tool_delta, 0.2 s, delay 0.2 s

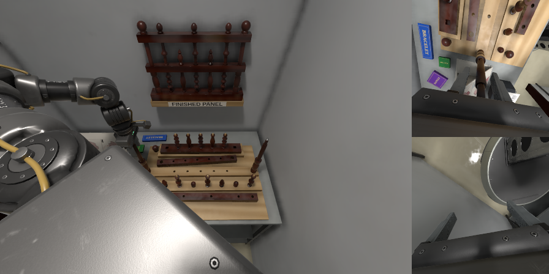R 206 985 -298, -1 100 2, -77 -2 64, 110. L -308 594 430, 0 100 0, 1 0 -100, 46. Base. Head 39 50. Camera 1607, 0 77 64, 100 0 0

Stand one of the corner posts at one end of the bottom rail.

R500500500 L499501500500500500500 B500500500 E500500
